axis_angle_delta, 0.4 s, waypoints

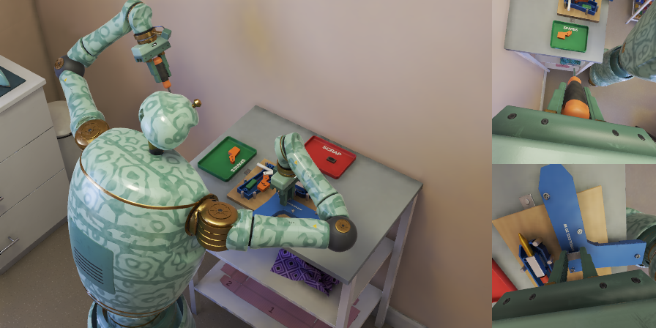R 454 -216 50, 0 0 -100, -100 -5 0, 23. L 448 293 256, 0 -43 -90, -100 0 0, 31. Base. Camera -623 -1019 1514, 53 48 -70, 67 -75 0

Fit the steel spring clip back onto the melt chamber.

right position: 0.6 0.1 1.8; gripper: 0.0
left position: 0.0 0.0 0.0; gripper: 0.0
base: 0.0 0.0 0.0
